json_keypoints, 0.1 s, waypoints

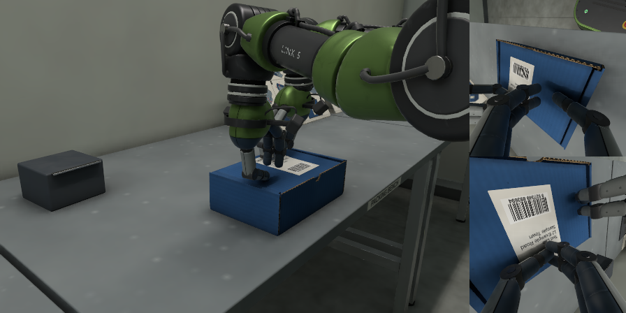R 526 42 88, -6 56 -83, -10 82 56, 0, tips 0 1 143, 12 5 146, -12 4 146. L 444 116 95, 22 -51 -83, -32 77 -56, 16, tips 0 15 144, 12 -18 147, -12 -18 147. Base. Camera -52 531 317, 78 -54 -30, -57 -82 1
{"right": {"points": [533.5, -25.4, 186.7, 527.2, 33.7, 82.0, 525.3, 50.1, 93.3], "thumb": [0.0, 0.7, 143.3], "index": [11.5, 5.3, 146.3], "middle": [-11.5, 4.5, 146.4]}, "left": {"points": [418.1, 177.9, 194.7, 438.4, 130.1, 85.0, 449.9, 102.3, 105.2], "thumb": [0.0, 15.4, 144.1], "index": [11.5, -18.2, 146.9], "middle": [-11.5, -17.6, 146.8]}, "base": [0.0, 0.0, 0.000]}

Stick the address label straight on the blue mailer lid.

{"right": {"points": [542.2, -22.5, 182.5, 534.6, 36.0, 77.5, 532.7, 52.8, 89.0], "thumb": [0.0, 1.5, 142.6], "index": [11.5, 2.4, 144.5], "middle": [-11.5, 0.5, 144.7]}, "left": {"points": [417.3, 177.1, 191.5, 437.0, 133.0, 79.2, 452.1, 98.0, 105.1], "thumb": [0.0, 25.4, 147.1], "index": [11.5, -17.3, 146.5], "middle": [-11.5, -17.3, 146.4]}, "base": [0.5, 0.3, 0.000]}
